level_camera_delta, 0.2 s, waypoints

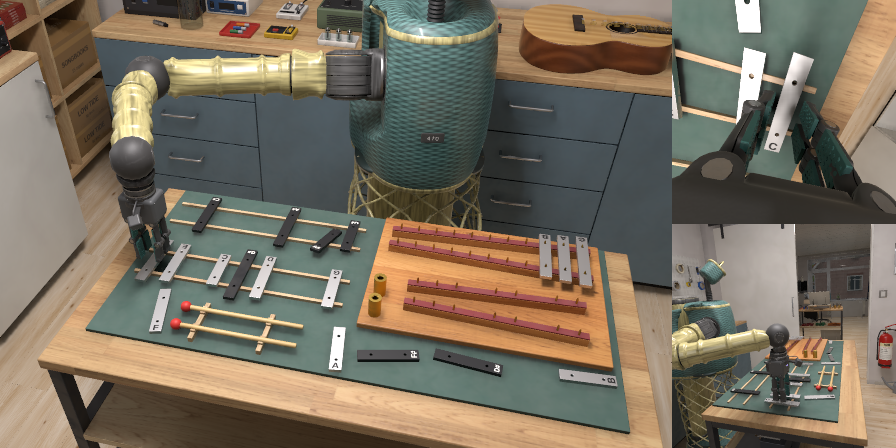R -397 919 1100, 1 100 0, -97 1 25, 33. Base. Camera 977, 0 61 79, 100 -1 0

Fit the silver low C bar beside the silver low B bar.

R500519500500500500500 B500500500
